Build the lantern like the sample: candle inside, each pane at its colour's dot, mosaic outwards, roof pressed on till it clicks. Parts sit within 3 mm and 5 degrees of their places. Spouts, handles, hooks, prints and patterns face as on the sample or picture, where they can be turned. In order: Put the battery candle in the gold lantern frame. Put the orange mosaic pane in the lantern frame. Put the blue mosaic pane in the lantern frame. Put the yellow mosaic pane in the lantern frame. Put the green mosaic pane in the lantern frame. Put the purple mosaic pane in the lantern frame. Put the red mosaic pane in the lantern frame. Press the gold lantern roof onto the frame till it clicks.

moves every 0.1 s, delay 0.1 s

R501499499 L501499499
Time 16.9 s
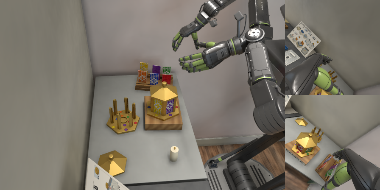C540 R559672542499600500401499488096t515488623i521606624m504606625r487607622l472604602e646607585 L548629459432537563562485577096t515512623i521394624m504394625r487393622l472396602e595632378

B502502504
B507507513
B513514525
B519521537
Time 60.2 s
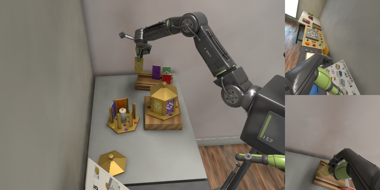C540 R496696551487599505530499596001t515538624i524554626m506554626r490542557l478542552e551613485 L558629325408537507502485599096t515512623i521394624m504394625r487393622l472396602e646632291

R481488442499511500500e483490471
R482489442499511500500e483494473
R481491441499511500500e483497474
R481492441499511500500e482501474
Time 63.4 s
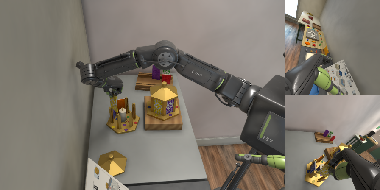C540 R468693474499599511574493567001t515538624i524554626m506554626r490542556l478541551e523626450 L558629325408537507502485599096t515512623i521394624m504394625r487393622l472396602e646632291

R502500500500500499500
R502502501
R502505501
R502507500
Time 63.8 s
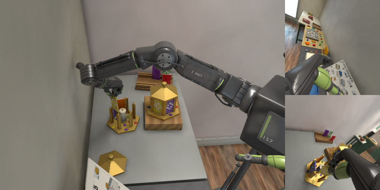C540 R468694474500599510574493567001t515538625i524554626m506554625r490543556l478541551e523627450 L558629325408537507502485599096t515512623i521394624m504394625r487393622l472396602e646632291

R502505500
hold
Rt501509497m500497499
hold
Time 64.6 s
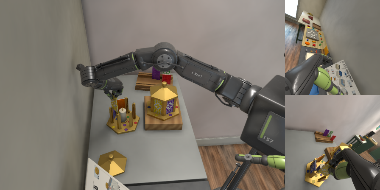C540 R468695474500599511574493567001t516538625i524554626m506554625r490543556l478541551e522628450 L558629325408537507502485599096t515512623i521394624m504394625r487393622l472396602e646632291

R502489500
R503492499
hold
hold
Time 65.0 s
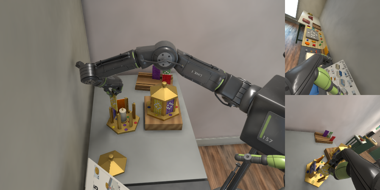C540 R468692474500599511574493567001t516538625i524554626m506554625r490543556l478541551e523626450 L558629325408537507502485599096t515512623i521394624m504394625r487393622l472396602e646632291

hold
hold
Rt500509497
R502499500499499501500
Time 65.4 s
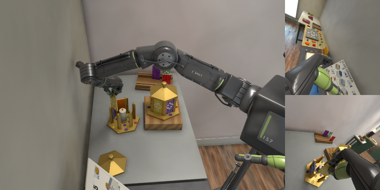C540 R468692474500599511574493567001t516538625i524554626m506554625r490543556l478541551e523626450 L558629325408537507502485599096t515512623i521394624m504394625r487393622l472396602e646632291

R502501500497498501500
R502503500497497501500
R502505500
R501505500
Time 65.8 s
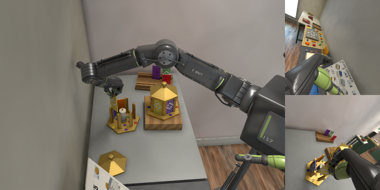C540 R468693474499600508572496569001t515538625i524554626m506554625r490543556l478541551e524625451 L558629325408537507502485599096t515512623i521394624m504394625r487393622l472396602e646632291

R501506500
R502505500
hold
R502499500
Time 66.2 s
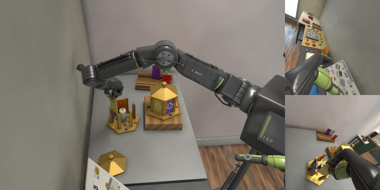C540 R468697474499600507571496570001t515538625i524554626m506554625r490543556l478541551e523626452 L558629325408537507502485599096t515512623i521394624m504394625r487393622l472396602e646632291

hold
hold
R502506500
R502515500501500500500
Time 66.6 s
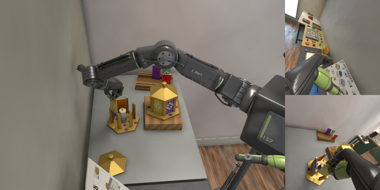C540 R468697474499600507572496570001t515538625i524554626m506554625r490543556l478541551e523627452 L558629325408537507502485599096t515512623i521394624m504394625r487393622l472396602e646632291

R502526500
R501534500
R501536500
R502533500
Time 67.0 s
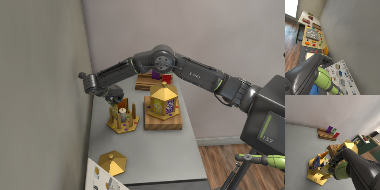C540 R468708474499600508571495570001t515538625i524554626m506554625r490543556l478541551e521632451 L558629325408537507502485599096t515512623i521394624m504394625r487393622l472396602e646632291

R502523500
R502513500
R502506500
R502502499
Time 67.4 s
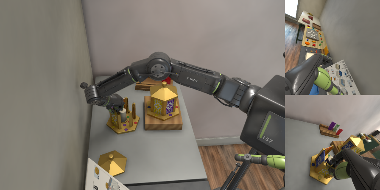C540 R468720474499600508572495570001t515538625i524554626m506554625r490543556l478541551e518639451 L558629325408537507502485599096t515512623i521394624m504394625r487393622l472396602e646632291

Rt499509497i499494498m500497499
hold
hold
hold
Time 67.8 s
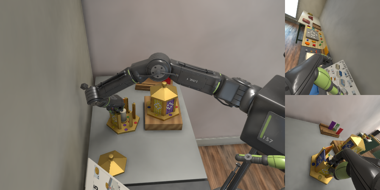C540 R468721474499600508572495570000t515538625i524553626m506554626r490543556l478541551e518639450 L558629325408537507502485599096t515512623i521394624m504394625r487393622l472396602e646632291

Rt500507498i499496499m500497499
R501498500t500502499i499499499m500499499
R501497500t500499500i500501500m500501500
R501495500t500497500i500503500m500503500
R502488500t500495500i500505500m500506500
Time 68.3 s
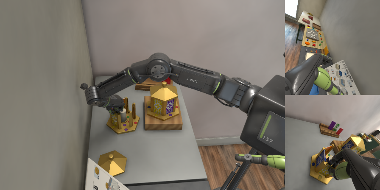C540 R468721474499600508572495570003t515537625i524555626m506555626r490543556l478541551e518639451 L558629325408537507502485599096t515512623i521394624m504394625r487393622l472396602e646632291

R503481502t500489500i501514500m500511500r500498503l500499504
R508480509499498500500t500492500i500510500m500509500r500499503l500499503
R515483518498496500500r500498507l501498506
R524486531497493500500r500500504l501500503
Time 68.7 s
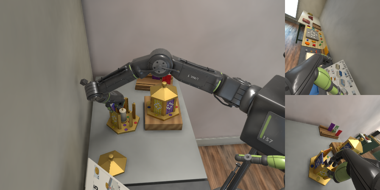C540 R470714477499600507570496571023t515528625i525566626m506565625r490542559l478540554e522631456 L558629325408537507502485599096t515512623i521394624m504394625r487393622l472396602e646632291

R531488542495489500500r500500504l500500503
R536491548494487500500i499500500r500500502l500500502e533470540
R538493549495487500500r500500502e534473533
R539494550495488499500t500501500r500500502e533478529
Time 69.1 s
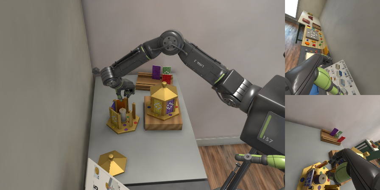C540 R484710495498600499557502582024t515527625i524566626m506566626r490541564l478540558e536618473 L558629326408537507502485599096t515512623i521394624m504394625r487393622l472396602e646632291

R538495550495487499500r500500502l501500501e533481525
R537496550495487499500r500499501
R538496551495487498500r500499501
R538497552496487497500l500500501
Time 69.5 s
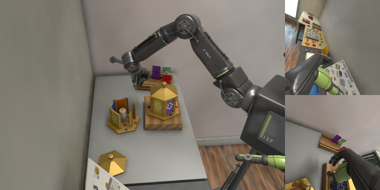C540 R498709514499600491542508590023t515528625i523566626m506566626r490541566l479540559e548612481 L558629325408537507502485599096t515512623i521394624m504394625r487393622l472396602e646632291

R538498551496487497500
R538499551496487498500
R537500550496487498500
R537500550496486497500
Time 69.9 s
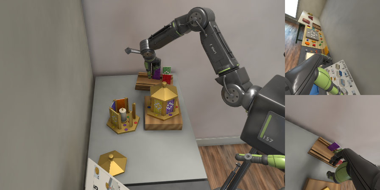C540 R515709537505599484523514596023t515528625i523566626m506566626r490540566l478539560e562611492 L558629325408537507502485599096t515512623i521394624m504394625r487393622l472396602e646632291

R537501549496486496500
R534503546497487496500
R530505541497489497500
R522506530498492498500
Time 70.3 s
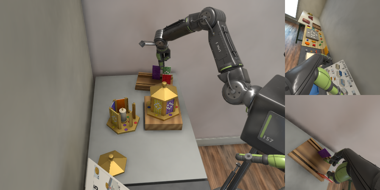C540 R534711560515597479502521598023t515528625i523566626m506566626r490540566l478540560e578620505 L559629326407537507502485599096t515512623i521394624m504394625r487393622l472396602e646632291

R515506519499494498500
R507503508
hold
hold
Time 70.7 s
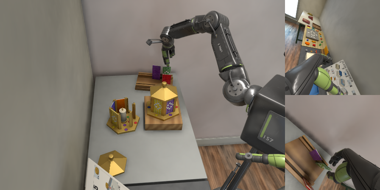C540 R539713568518596478496523597023t515528625i523566626m506566626r490540566l478540560e580624507 L559629326407537507502485599096t515512623i521394624m504394625r487393622l472396602e646632291

hold
hold
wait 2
R499499498
hold
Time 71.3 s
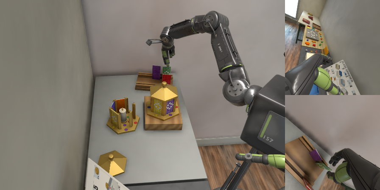C540 R539713568518596478496523597023t515528625i523566626m506566626r490540566l478540560e580623507 L559629326407537507502485599096t515512623i521394624m504394625r487393622l472396602e646632291

hold
hold
R501505499501499500500t500506500i500493500m500495500
R501511499
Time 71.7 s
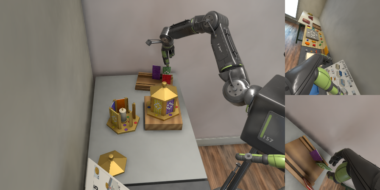C540 R539713568518596478496523597023t515528625i523566626m506566626r490540566l478540560e580623507 L559629326407537507502485599096t515512623i521394624m504394625r487393622l472396602e646632291

R500513498t500506500i500493500m500494500
R499511498t500506500i500493500m500494500
R500507499t500505500i500493500m500494500
R501503499t500505499i500493499m500494499
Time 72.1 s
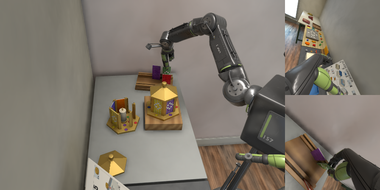C540 R539719568518596479495522597005t515536625i524556626m506558626r490540566l478540560e578626508 L559629326407537507502485599096t515512623i521394624m504394625r487393622l472396602e646632291

Rt500504500i500497499m500494500
Rt500501499m500495500
Rt500506498i499496499m500499499r500500499
R500499499t501511496i499493498m500498498r500500497l501500498
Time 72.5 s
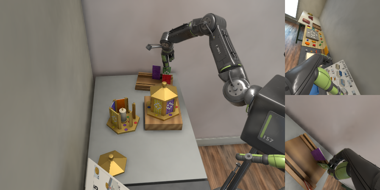C540 R539720568518596479495522597003t515536625i524554626m506553626r490540566l478540560e578626508 L559629325407537507502485599096t515512623i521394624m504394625r487393622l472396602e646632291

Rt501512496m500499498
Rm500497498r500500497l501500497
R500496499t501510497r500500497
R500486499l501500498e500493496
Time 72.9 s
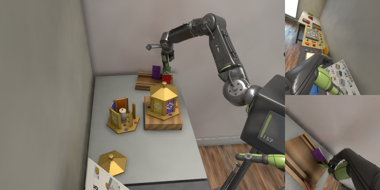C540 R539720568518596479495522597001t515538624i525553626m506554625r490540563l479540557e578626508 L559629326407537507502485599096t515512623i521394624m504394625r487393622l472396602e646632291

R501473499r500500497l500500498
R501457498
R500446498m499495498r500501497l500500498
R500448499
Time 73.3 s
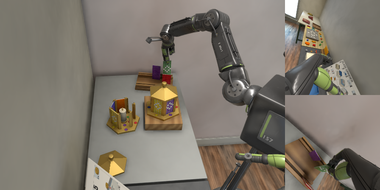C540 R539706568518596479495522597001t515538624i525553626m506555625r490540560l479540555e581621506 L559629326407537507502485599096t515512623i521394624m504394625r487393622l472396602e646632291

R499458498500499500500r500501497l500501498
R493472494499495499500
R486484487498490498500
R475495476497481496500i498494498r500501499l500501498
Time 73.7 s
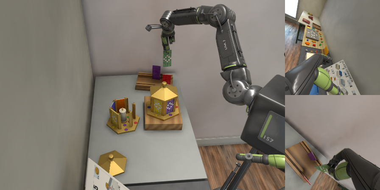C540 R536690565521596480488523596001t515538624i525553626m506555625r490541557l478541553e584614502 L559629326407537507502485599096t515512623i521394624m504394625r487393622l472396602e646632291

R467501467498473496500e491497496
R464504461498469496500
R466504459499468497500t502509498r499501499
R469503460500468498500
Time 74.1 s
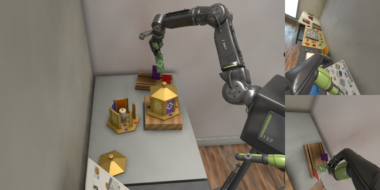C540 R521692550535593490449528581001t515538624i524553626m506554625r490542556l478541551e581613500 L558629325408537507502485599096t515512623i521394624m504394625r487393622l472396602e646632291

R472502460501468499500
R474501460501468501500
R475499460501467502500
R478498461500468503500e505504504
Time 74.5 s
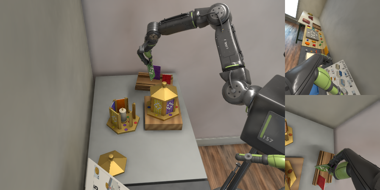C540 R509692534535593510416526547001t515538625i524553626m506554625r490542556l478541551e582613501 L559629325407537507502485599096t515512623i521394624m504394625r487393622l472396602e646632291

R480498462500469504500
R481497462499469504500
R482496462498469504500
R483496463498469505500
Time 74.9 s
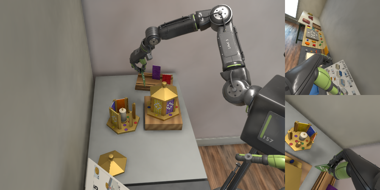C540 R500692520523595522403522508001t515538625i524553626m506554625r490542556l478541551e584616503 L559629325407537507502485599096t515512623i521394624m504394625r487393622l472396602e646632291

R484495464497468505500
R486495464496468505500
R487496466496470505500
R488497468495472504500
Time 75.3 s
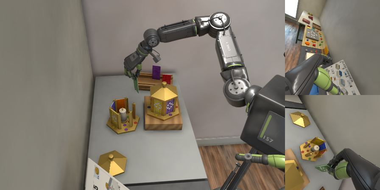C540 R491691502502597525411513455001t515538625i524553626m506554625r490542556l478541551e584629511 L559629325407537507502485599096t515512623i521394624m504394625r487393622l472396602e646632291

R489498472495475503500
R492501478496480502500
R496504486498487501500
R499503493499494500500
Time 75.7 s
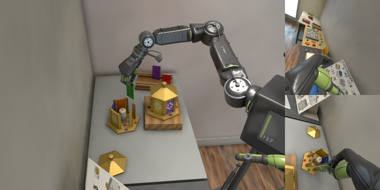C540 R487692493492598518429507430001t515538625i524553626m506554625r490542556l478541551e580639513 L558629325408537507502485599096t515512623i521394624m504394625r487393622l472396602e646632291

hold
hold
hold
hold
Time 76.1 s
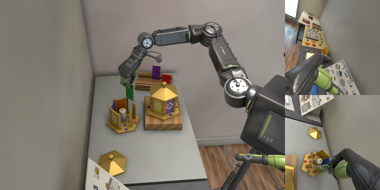C540 R487692492492598518430507429001t515538625i524553626m506554625r490542556l478541551e579639513 L559629325407537507502485599096t515512623i521394624m504394625r487393622l472396602e646632291

R501499500
R502499500
R502499500
hold
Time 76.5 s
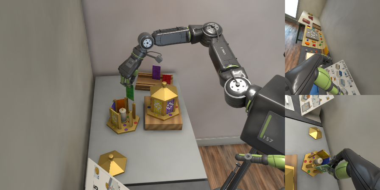C540 R487692493492598518429507430001t515538625i524553626m506554625r490542556l478541551e580639513 L558629325408537507502485599096t515512623i521394624m504394625r487393622l472396602e646632291

hold
R500498499499503500500
R499499499498506500500
R499500499498506501500
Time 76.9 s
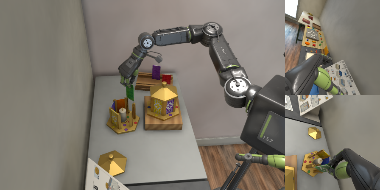C540 R487692493493598516426506433001t515538625i524553626m506554625r490542556l478541551e580639513 L558629325407537507502485599096t515512623i521394624m504394625r487393622l472396602e646632291

R500500499499505501500e502495499
hold
R501498499500501500500
hold
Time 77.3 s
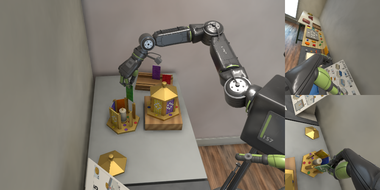C540 R486693493493599516423505436001t515538625i524553626m506554625r490542556l478541551e580637513 L559629325407537507502485599096t515512623i521394624m504394625r487393622l472396602e646632291

hold
hold
R500501499
R501504499
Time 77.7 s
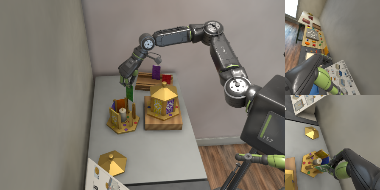C540 R486693493493599516423505436001t515538625i524553626m506554625r490542556l478541551e580638513 L559629325408537507502485599096t515512623i521394624m504394625r487393622l472396602e646632291

R501507499
R501508499
R501505499t503510496m500495497r500501500
hold
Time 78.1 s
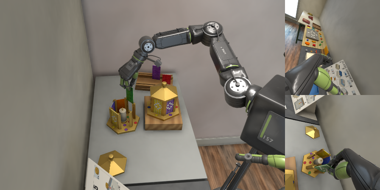C540 R486697493493599516423505436001t515538625i524553626m506554625r490543556l478541551e580638513 L558629325408537507502485599096t515512623i521394624m504394625r487393622l472396602e646632291

hold
hold
hold
hold
R500506500
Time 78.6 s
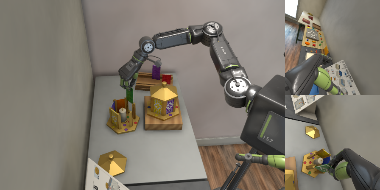C540 R486697493493599516423505436001t516538624i524553626m506554625r490543556l478541551e580638513 L559629325407537507502485599096t515512623i521394624m504394625r487393622l472396602e646632291

R500515500
R501526499
R501534499
R501536499t502509497i498493497m500496498
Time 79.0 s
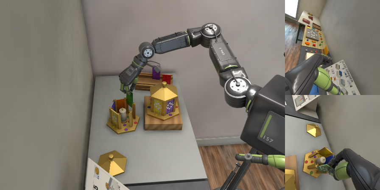C540 R486708493493599516423505436001t516538624i524553626m506554625r490543556l478541551e578642514 L559629325408537507502485599096t515512623i521394624m504394625r487393622l472396602e646632291

R501533499
R501524499
R501514499
R501506499
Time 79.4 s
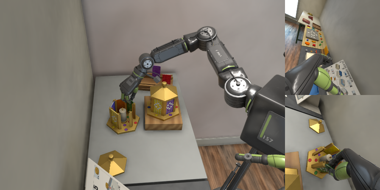C540 R486720493493599516423505436001t516538624i524552626m506554625r490543556l478541551e576645514 L558629325408537507502485599096t515512623i521394624m504394625r487393622l472396602e646632291

R501502500
R501500500
hold
hold
hold
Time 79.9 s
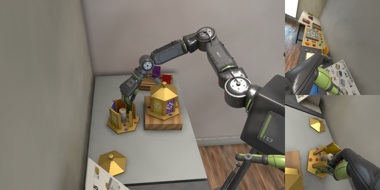C540 R486721493493599516423505436001t516538624i524552626m506554625r490543556l478541551e576645514 L558629325408537507502485599096t515512623i521394624m504394625r487393622l472396602e646632291

hold
R501498499
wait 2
R501498499t501507498i498496498m500497498
R501497499t500502500i499499500m500499500
R500496499t500499500i500501500m500501500
R500495499t500497500i501503500m500503500
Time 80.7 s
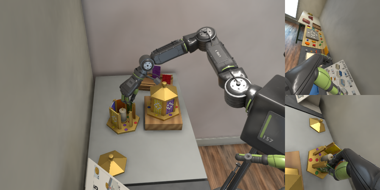C540 R486720493493599516423505436002t515537625i524553626m507554625r490543556l478541551e576645514 L558629325408537507502485599096t515512623i521394624m504394625r487393622l472396602e646632291

R501489499t500495500i501505500m500505500
R502483500500501500500t500489499i500514500m500511500r500498503l501499504
R503482505501505499500t500493500i499511500r500497504l500499503
R505484510501511498500r500498507l501498506
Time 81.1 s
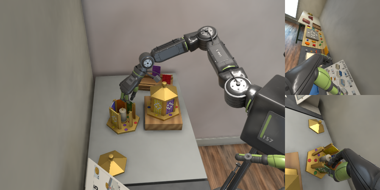C540 R486716493493598516423505437012t515532625i525559626m507560625r490543556l478541551e577644514 L558629325408537507502485599096t515512623i521394624m504394625r487393622l472396602e646632291

R508487519502520497500m500502500r500500504l500499503
R510490526503527496500r500500503l500500503e502464488
R512492529502530495500i500499500r500500502l500500502e499463485
R513493531501531495500r500500502
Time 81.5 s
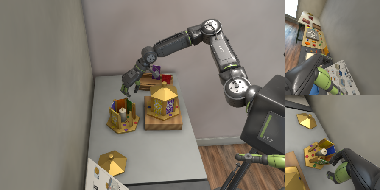C540 R491710503505598519407511466024t515527624i524566626m507566625r490541563l478540557e579628509 L559629325407537507502485599096t515512623i521394624m504394625r487393622l472396602e646632291

R513495532501531496500r500500502
R513496533501532497500r500500502l501500501
R514497533500532497500l501500501
R515497533500532498500
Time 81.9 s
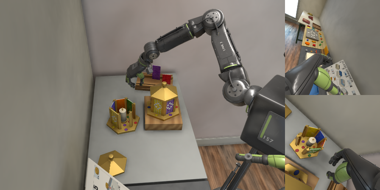C540 R497709517519597514402517513023t515527625i524565626m507566625r490541565l478539559e577618503 L559629325407537507502485599096t515512623i521394624m504394625r487393622l472396602e646632291

R516497534500531499500
R516498534500531500500
R516498534501532500500
R517498534502532501500
